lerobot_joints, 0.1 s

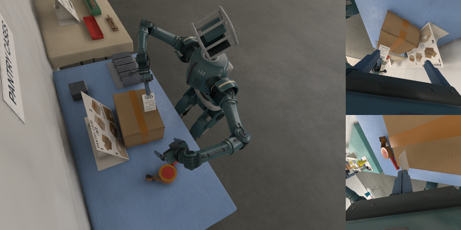R joints 110 43 -104 112 -61 45 -113, 427 -17 282, 8 66 -75, -8 -74 -67, 0. L joints 105 70 -95 71 139 -89 107, 491 376 328, 12 -74 -66, 98 20 -3, 110. Torso joints 366. Base. Camera 758 761 1240, -34 -48 -81, -89 44 11
{"right_j1.pos": 110.3, "right_j2.pos": 42.5, "right_j3.pos": -103.7, "right_j4.pos": 112.4, "right_j5.pos": -61.2, "right_j6.pos": 44.9, "right_j7.pos": -112.8, "right_grip.pos": 0, "left_j1.pos": 104.9, "left_j2.pos": 70.1, "left_j3.pos": -94.7, "left_j4.pos": 71.0, "left_j5.pos": 139.1, "left_j6.pos": -89.3, "left_j7.pos": 107.3, "left_grip.pos": 100, "t1.pos": 365.5, "forward.pos": 0.0, "left.pos": 0.0, "turn_left.pos": 0.0}

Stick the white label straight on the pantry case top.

{"right_j1.pos": 109.7, "right_j2.pos": 42.7, "right_j3.pos": -104.2, "right_j4.pos": 112.9, "right_j5.pos": -62.1, "right_j6.pos": 44.1, "right_j7.pos": -112.6, "right_grip.pos": 0, "left_j1.pos": 104.9, "left_j2.pos": 70.1, "left_j3.pos": -94.7, "left_j4.pos": 71.0, "left_j5.pos": 139.1, "left_j6.pos": -89.3, "left_j7.pos": 107.3, "left_grip.pos": 100, "t1.pos": 365.5, "forward.pos": 0.0, "left.pos": 0.0, "turn_left.pos": 0.0}
